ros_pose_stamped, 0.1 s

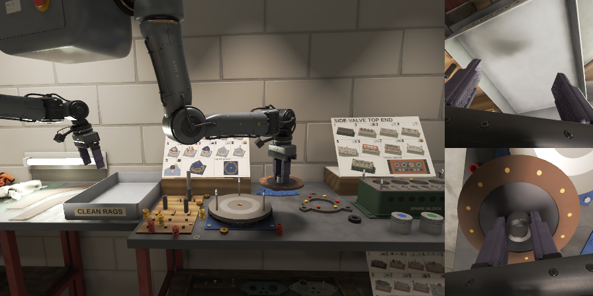R 376 -494 158, 0 0 -100, 68 74 0, 31. L 203 199 207, 19 -6 -98, 28 96 0, 94. Base. Camera -474 -597 419, 92 35 -18, 35 -94 -2
right_pose: {position: {x: 0.3762, y: -0.4941, z: 0.1583}, orientation: {x: 0.362, y: 0.932, z: 0.001, w: 0.002}}
right_gripper: {position: 0.0310}
left_pose: {position: {x: 0.2033, y: 0.1992, z: 0.2068}, orientation: {x: 0.138, y: 0.985, z: -0.015, w: 0.097}}
left_gripper: {position: 0.0940}
base: {forward: 0.0000, left: 0.0000, turn_left: 0.000}

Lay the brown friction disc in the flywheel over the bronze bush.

right_pose: {position: {x: 0.3783, y: -0.4423, z: 0.1657}, orientation: {x: 0.362, y: 0.932, z: 0.002, w: 0.002}}
right_gripper: {position: 0.0003}
left_pose: {position: {x: 0.2034, y: 0.1990, z: 0.2069}, orientation: {x: 0.138, y: 0.985, z: -0.015, w: 0.098}}
base: {forward: 0.0002, left: 0.0000, turn_left: 0.000}
